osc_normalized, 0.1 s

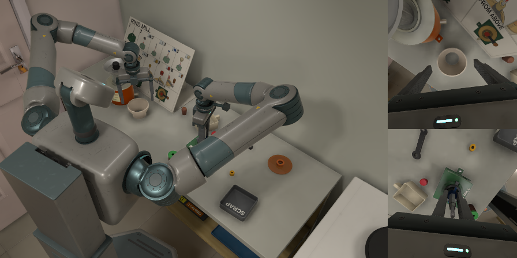R 495 -143 112, 0 0 -100, -99 -11 0, 27. L 557 251 98, 0 0 -100, 63 -77 0, 126. Base. Camera -386 -627 1217, 59 36 -72, 51 -86 0

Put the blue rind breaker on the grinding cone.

[-0.002, -0.002, -0.003, 0.000, 0.000, 0.000, 0.39, 0.000, 0.000, 0.000, 0.000, 0.000, 0.000, -0.97, 0.000, 0.000, 0.000]
